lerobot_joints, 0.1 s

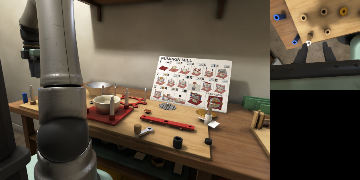R joints -42 19 24 89 -8 75 77, 287 442 973, 0 0 -100, -18 -98 0, 38. Torso joints 358. Base. Camera -199 -274 1117, 89 37 -26, 39 -92 5
{"j1.pos": -42.4, "j2.pos": 18.8, "j3.pos": 23.8, "j4.pos": 88.5, "j5.pos": -7.6, "j6.pos": 74.5, "j7.pos": 77.3, "grip.pos": 34, "t1.pos": 358.4, "forward.pos": 0.0, "left.pos": 0.0, "turn_left.pos": 0.0}

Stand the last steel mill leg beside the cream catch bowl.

{"j1.pos": -45.4, "j2.pos": 21.5, "j3.pos": 23.5, "j4.pos": 86.7, "j5.pos": -8.6, "j6.pos": 73.8, "j7.pos": 83.3, "grip.pos": 34, "t1.pos": 358.4, "forward.pos": 0.0, "left.pos": 0.1, "turn_left.pos": 0.0}
